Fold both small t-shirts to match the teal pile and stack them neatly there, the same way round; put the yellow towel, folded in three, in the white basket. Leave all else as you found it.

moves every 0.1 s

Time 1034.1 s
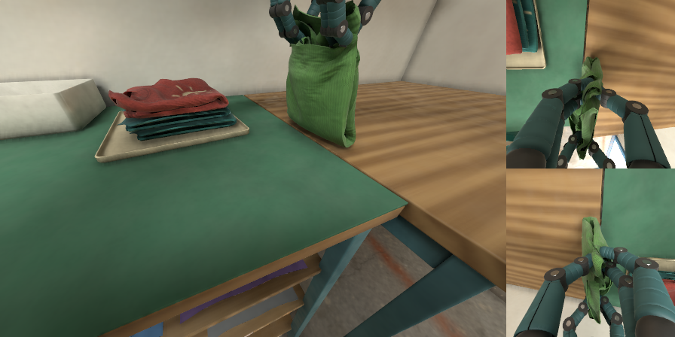C536 R532493320513597521411521460000t500500644i512520643m488512650e596432288 L521493345518598512589479541000t500511644i512497646m488496645e446451302 E500536

R491485506 L491485505
R490486506499499500500 L490487506
R490488506 L490488506
R489489507500500499500 L489489506
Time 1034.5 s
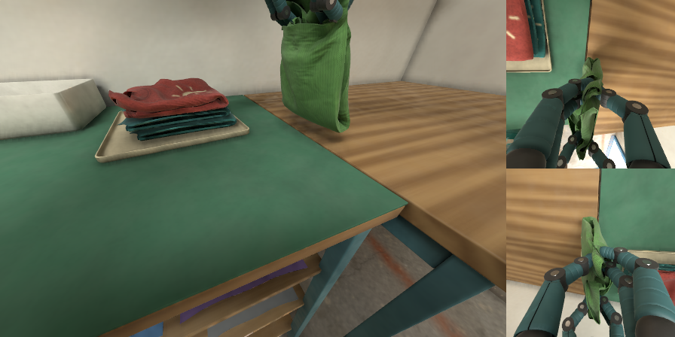C536 R528487323513597520411520459000t500500644i512520643m488512650e592430290 L517487347518598512589479541000t500511644i512497646m488496645e444448302 E500536

R488490507 L488490506501499501500
R487490507 L487490507
R487491507501500500500 L486490507
R486491507 L486491508
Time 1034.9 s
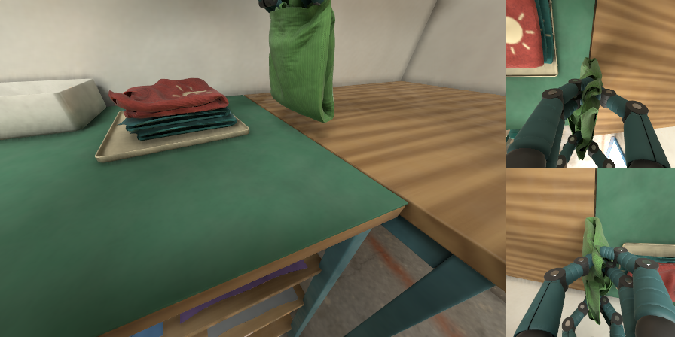C536 R523483326514597521411521460000t500500644i512520643m488512650e586428292 L511483350517598513588479542000t500511644i512497646m488496645e442446302 E500536

R485491508 L485491508501500499500
R485491508 L484492507
R484493508501499500500 L484493507
R483493508e482493502 L484493508
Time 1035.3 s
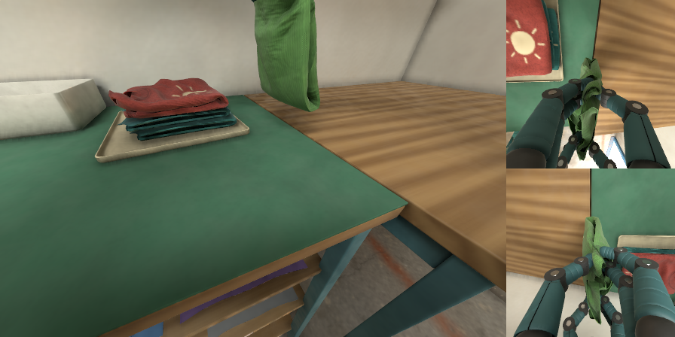C536 R516479329514597521411521459000t500500644i512520643m488512650e579427294 L505480353518597514588478542000t500511644i512497646m488496645e438444301 E500536

R484494508e482494502 L484493508
R483494507 L483494508501499500500
R483496507500500499500 L483496507
R483496507 L483497507501500500500
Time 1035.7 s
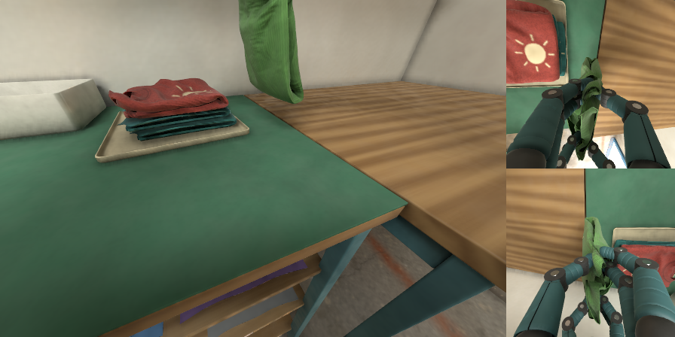C536 R509477332514597521412522459000t500500644i512520643m488512650e571426295 L498477356517597515588478542000t500511644i512497646m488496645e434443301 E500536

R484498507 L483498507
R484499507501500500500 L484499507
R484499507 L484499507
R484499506501500500500 L483499506501500500500
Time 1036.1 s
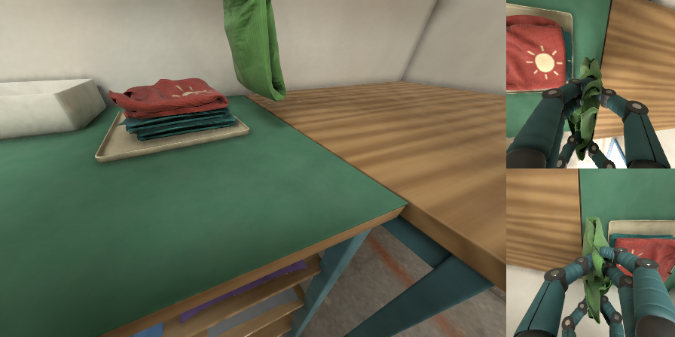C536 R502476335514597522412522459000t500500644i512520643m488512650e563426296 L491477360518597515588477542000t500511644i512497646m488496645e430443300 E500536

R484499506 L483499506
R483499506 L483499506
R483499507501500500500 L483499506
R483499506 L483499506
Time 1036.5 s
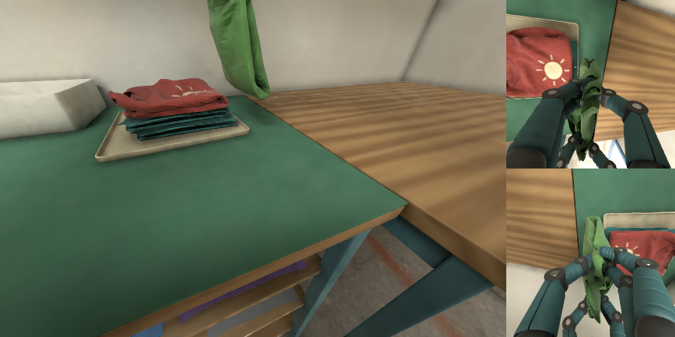C536 R495476338514596523412523459000t500500644i512520643m488512650e555427296 L483476362518597516588477542000t500511644i512497646m488496645e426443299 E500536

R483499506 L483499506
R482499506 L483500506501500500500
R482499506501500500500 L482500506
R482500506 L482499506
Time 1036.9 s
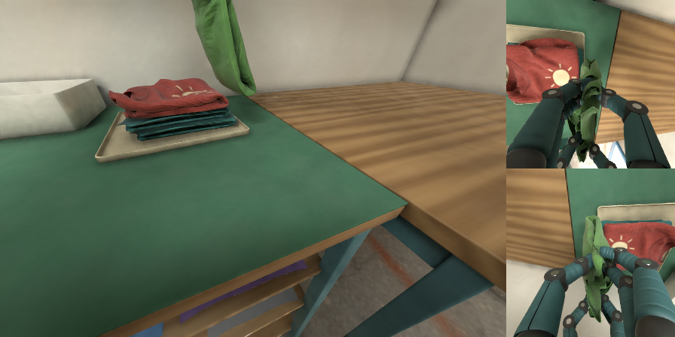C536 R487476340515596523412523459000t500500644i512520643m488512650e546428296 L476476365518597517588477541000t500511644i512497646m488496645e422444299 E500536

R483500506e477500496 L482499506
R483500505 L483500506
R484499504501500500500 L484500505
R487500504 L487500503501500499500
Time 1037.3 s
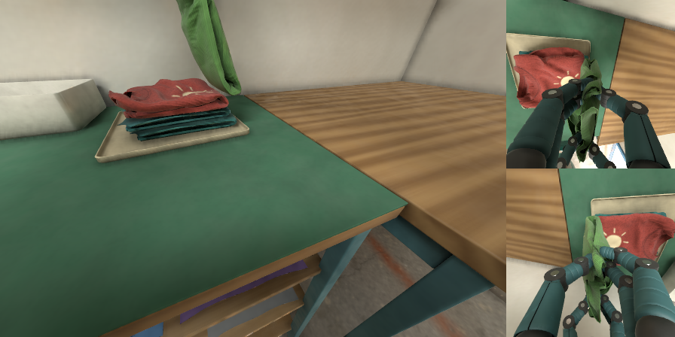C536 R480476343515596523412523459000t500500644i512520643m488512650e536429294 L469476367518597517588477541000t500511644i512497646m488496645e419444298 E500536

R490499503 L490499503
R493500502 L493499502
R496500501 L497500501
hold
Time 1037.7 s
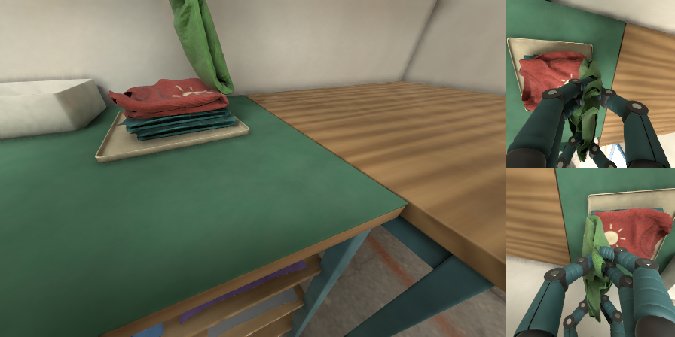C536 R477476344515596524412524459000t500500644i512520643m488512650e532430292 L465476368519597518588476541000t500511644i512497646m488496645e417444297 E500536

hold
L500500500
hold
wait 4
R501499500
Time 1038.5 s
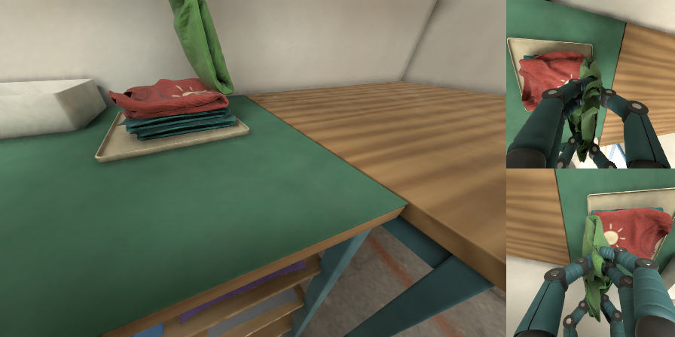C536 R477476344515596524412524459000t500500644i512520643m488512650e532430292 L465476368518597518588476541000t500511644i512497646m488496645e417444297 E500536

hold
hold
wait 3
R498501499 L498501499
R497502498 L497501498
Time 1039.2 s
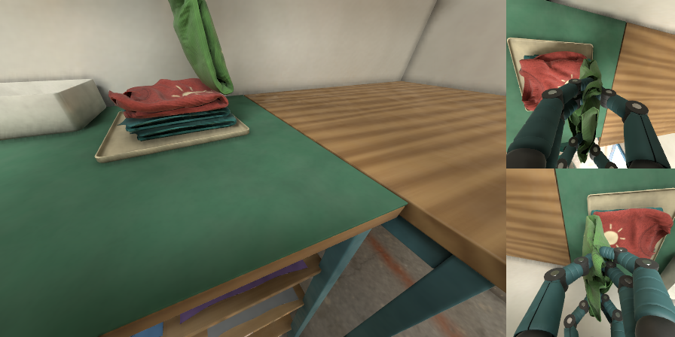C536 R476476343515596524412524459000t500500644i512520643m488512650e532430292 L465476368518597518588476541000t500511644i512497646m488496645e417444297 E500536

R495503496 L495503496
R494504495 L494504495
R492505495500500499500 L492505495
R490506495 L491505495
